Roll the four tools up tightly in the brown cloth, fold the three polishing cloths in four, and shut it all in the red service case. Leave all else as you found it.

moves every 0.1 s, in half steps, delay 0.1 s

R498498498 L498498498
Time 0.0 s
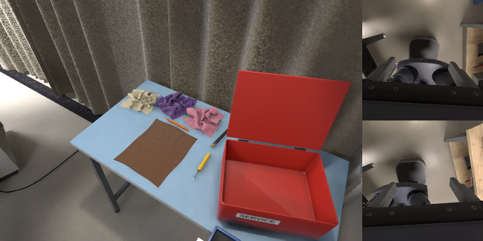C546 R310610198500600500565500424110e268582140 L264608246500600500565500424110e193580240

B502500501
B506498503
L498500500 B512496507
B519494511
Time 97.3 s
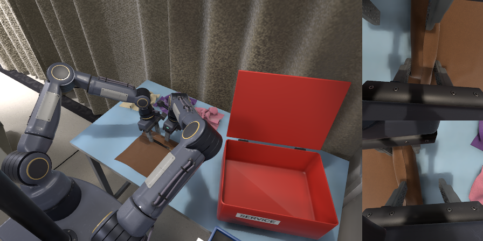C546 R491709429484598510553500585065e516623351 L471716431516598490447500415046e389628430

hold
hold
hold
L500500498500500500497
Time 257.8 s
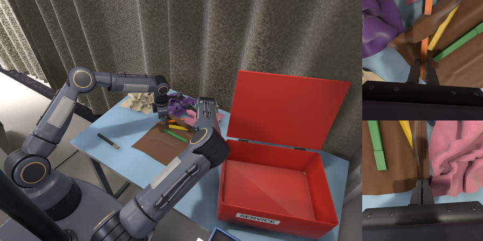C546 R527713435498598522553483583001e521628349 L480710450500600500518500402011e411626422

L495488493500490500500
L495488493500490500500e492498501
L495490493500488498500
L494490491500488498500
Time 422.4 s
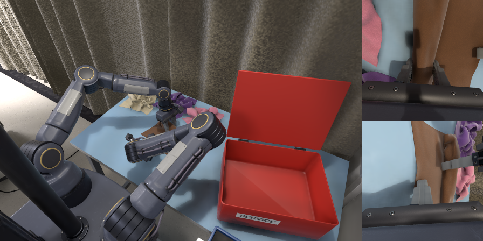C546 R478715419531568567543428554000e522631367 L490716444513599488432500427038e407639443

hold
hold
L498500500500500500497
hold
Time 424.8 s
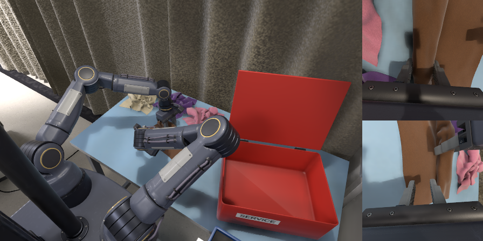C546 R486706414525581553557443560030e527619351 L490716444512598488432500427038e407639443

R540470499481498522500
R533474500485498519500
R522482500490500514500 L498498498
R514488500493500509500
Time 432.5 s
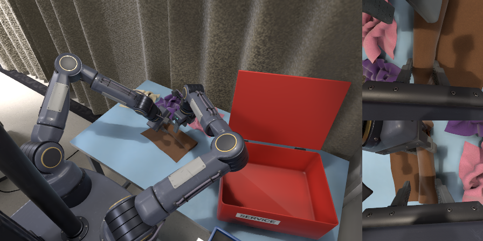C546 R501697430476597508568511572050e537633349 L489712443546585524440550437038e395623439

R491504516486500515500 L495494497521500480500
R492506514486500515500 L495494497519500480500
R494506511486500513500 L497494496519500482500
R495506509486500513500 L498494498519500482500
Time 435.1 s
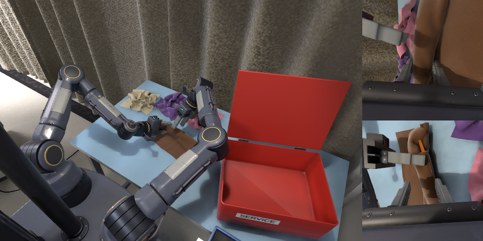C546 R498701436453587484561545565050e529647367 L488710442571549550466587464037e389640446

hold
hold
hold
hold
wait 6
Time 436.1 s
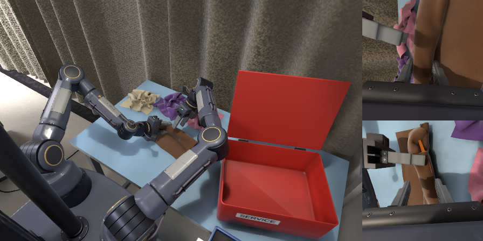C546 R498701436453587484561545565050e529647367 L488710442571549550466587464037e389640446

hold
hold
hold
hold
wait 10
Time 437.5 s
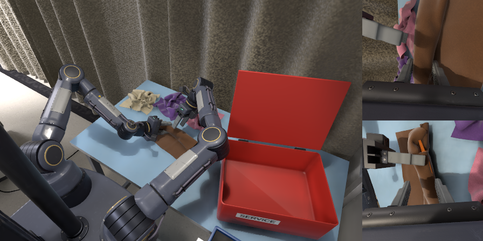C546 R498701436453587484561545565050e529647367 L488710442571549550466587464037e389640446

hold
hold
hold
hold
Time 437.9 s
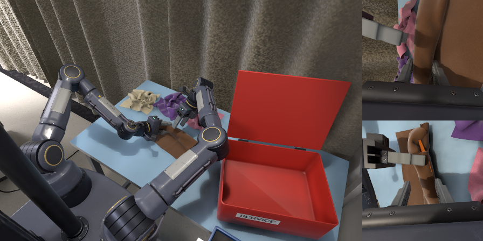C546 R498701436453587484561545565050e529647367 L488710442571549550466587464037e389640446

L500498498500500500508
hold
hold
hold
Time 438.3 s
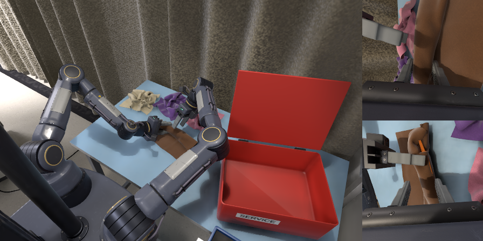C546 R498701436453587484561545565050e529647367 L488710442571549550466587464037e389639446

hold
hold
hold
hold
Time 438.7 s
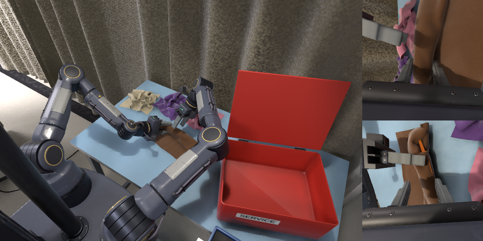C546 R498701436453587484561545565050e529647367 L488710442571549550466587464036e389639446

hold
hold
hold
hold
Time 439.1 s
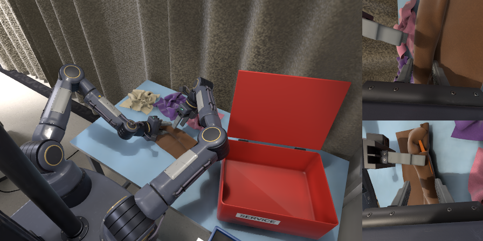C546 R498701436453587484561545565050e529647367 L488710442571549550466587464036e389639446

hold
hold
hold
hold
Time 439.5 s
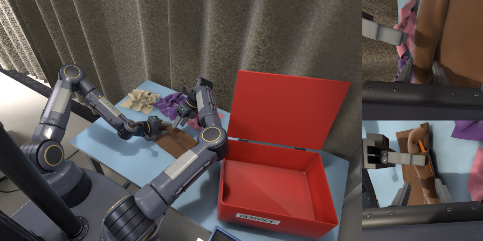C546 R498701436453587484561545565050e529647367 L488710442571549550466587464036e389639446

hold
hold
hold
hold
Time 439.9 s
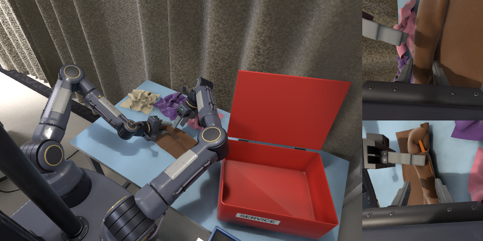C546 R498701436453587484561545565050e529647367 L488710442571549550466587464036e389639446

hold
hold
hold
hold
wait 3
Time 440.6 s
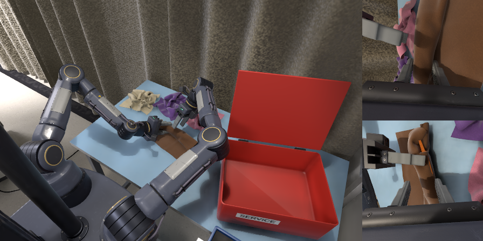C546 R498701436453587484561545565050e529647367 L488710442571549550466587464036e389639446

hold
hold
hold
hold
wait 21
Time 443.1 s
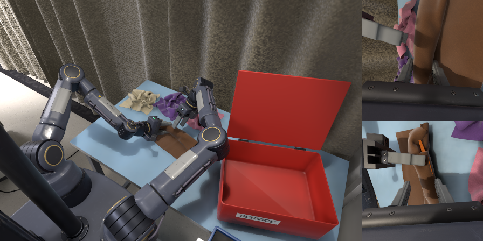C546 R498701436453587484561545565050e529647367 L488710442571549550466587464036e389639446

hold
hold
hold
hold
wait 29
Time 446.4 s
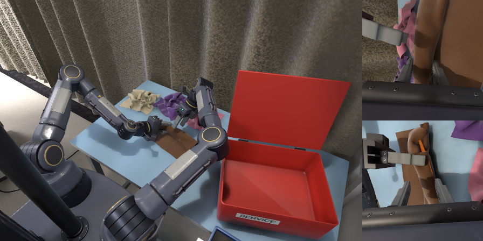C546 R498701436453587484561545565050e529647367 L488710442571549550466587464036e389639446

hold
hold
hold
hold
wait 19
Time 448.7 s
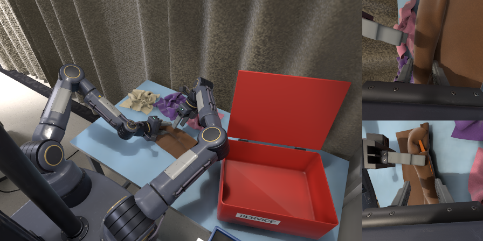C546 R498701436453587484561545565050e529647367 L488710442571549550466587464036e389639446

hold
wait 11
R498504498500502502504
R494512501500502502505
R490520502
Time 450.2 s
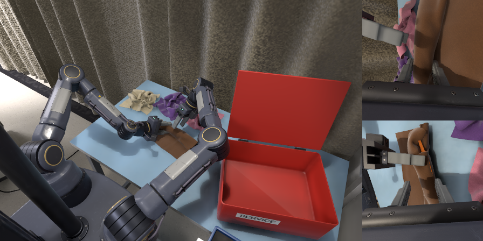C546 R498702436452586484561546564050e529647367 L488710442571549550466587464036e389639446

R488524502502500500500
R487524498
R487524496e504520499
R487522494
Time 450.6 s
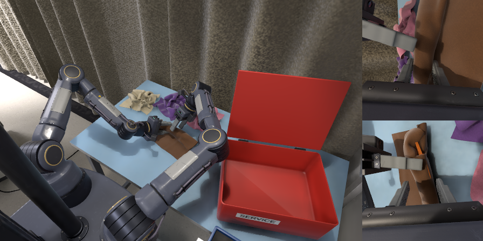C546 R495707436452587485561545565055e529650367 L488710442571549550466587464036e389639446

R487520494500500502500
R489516496
R491512495
R495506497
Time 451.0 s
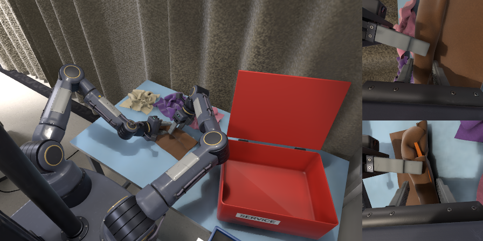C546 R493711436452586485561546565055e530652367 L488710442571549550466587464036e389639446

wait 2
R498498498500500500497
R498498498500500500496
hold
R500498498
hold
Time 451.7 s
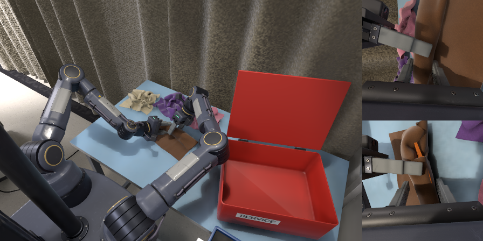C546 R493711436452586485561546565051e530652367 L488710442571549550466587464036e389639446

R500498498500500500497
hold
R500498498500500500497
hold
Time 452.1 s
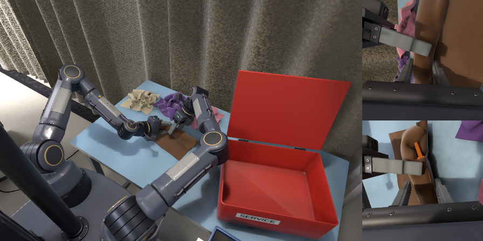C546 R493711436451586485561546565045e530652367 L488710442571549550466587464036e389639446

R498500498502500500497
hold
R500498498500500500497
hold
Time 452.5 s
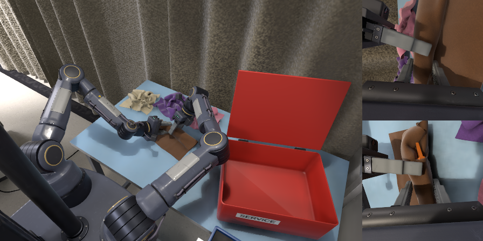C546 R493712436452586485561545565039e530652367 L488710442571549550466587464036e389639446

L498498500500500500508
hold
R498498498500500500497
R498498498500500500509
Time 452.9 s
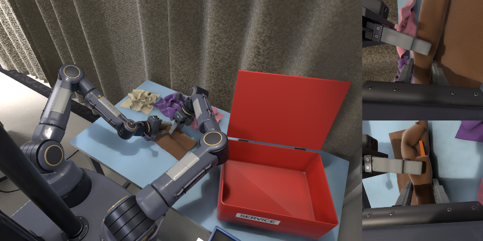C546 R493711436451586485561546565036e530652367 L488710442571549550466587464034e389639446

R500498498500500500497 L500498498500498498497
hold
L500500498500500500497
hold
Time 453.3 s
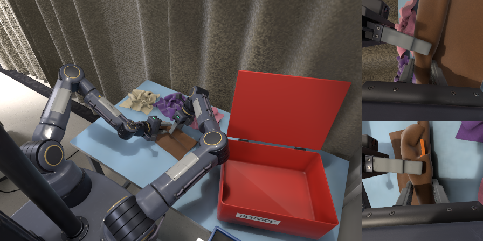C546 R493711436451586485561546565038e530652367 L488710442571549550467587463031e389640446

L500498498
R498500498500500500509
R498500498500500498497
hold
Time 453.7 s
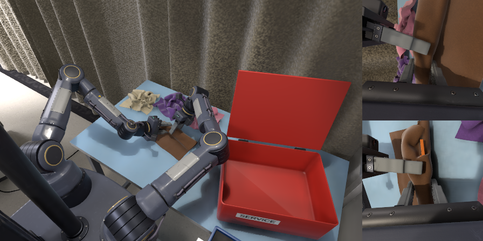C546 R493711436451586485561546565035e530652367 L488710442571549550466587463031e389639446

R500498498502500500497
R499498496502500500497
R499498496500500500500
hold
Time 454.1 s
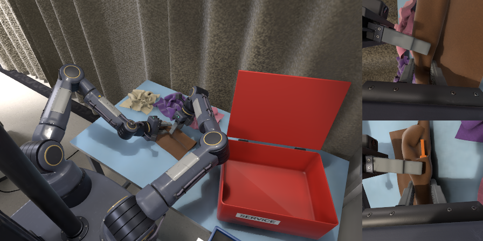C546 R493711436452586485561545565034e530652367 L488710442571549550466587463030e389639446

hold
hold
R498498498500500500497
R498498498500500500496
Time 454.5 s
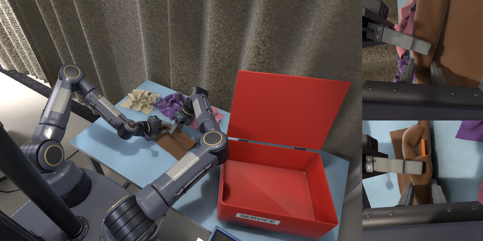C546 R493711436452586485561545565030e530652367 L488710442571549550466587463030e389639446

hold
R500500498
hold
hold
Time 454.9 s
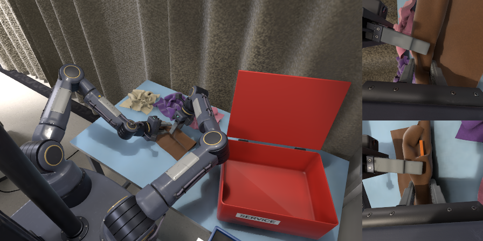C546 R493711436452586485561546565029e530652367 L488710442571549550466587463030e389639446

hold
hold
hold
L500496498500500500512
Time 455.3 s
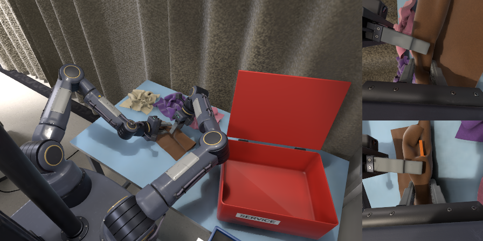C546 R493711436452586485561546565029e530652367 L488710442571549550466587463030e389639446

R497502496 L500492498500500500513
L495488497
R498504498 L491484493502500498513
L486482488
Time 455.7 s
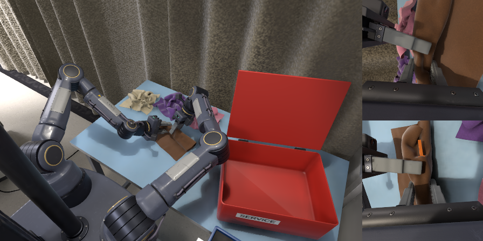C546 R493711435452586485561546565029e530652367 L487709442571549550465587464040e388638446

R498504498 L479484485500500500505
R498504498504500497500 L478484488498500502500
R500504498505500495500 L472484493495500505507
R500502498510500490500 L468484502490500510500
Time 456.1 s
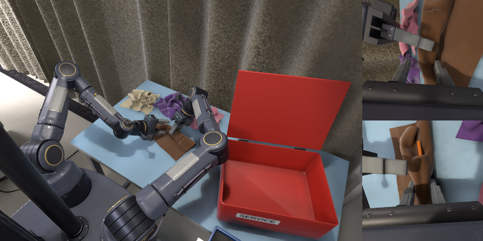C546 R493713436453587486561544565029e530652366 L483706440571550550465586463055e385633444

R497504496516500485500 L462484513484500515500
R497506496521500480500 L459484519481500520500
R499506496521500480500 L459484521477500522500
R499506496521500480500 L469486520476500523500
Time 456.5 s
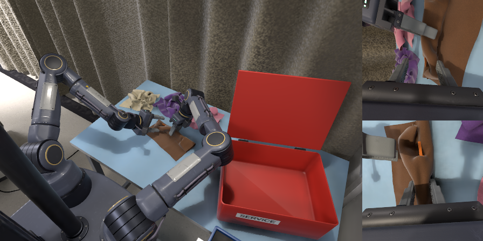C546 R493714435463593496566529570029e533647362 L476703443565563543456577454056e377618437

R500504498521500480500e510478478 L476486516476500523500
R500502498521500482500 L486488515479500520500e517438448
R500502498519500482500 L490486514481498520500e514462465
R497500496519500482500 L494488511479498520500e507490491
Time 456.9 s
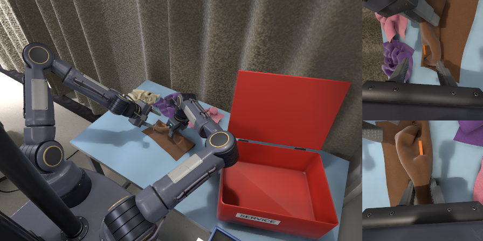C546 R493714435474596508568512572029e535643358 L472700446555576533447563444056e378606428

R498500498519500482500 L497490509477500520500e500510512
R498498498519500482500 L503494504476500523500
R498498498517500483500 L508496499476500523500
R497496496519500482500 L511494496476500523500
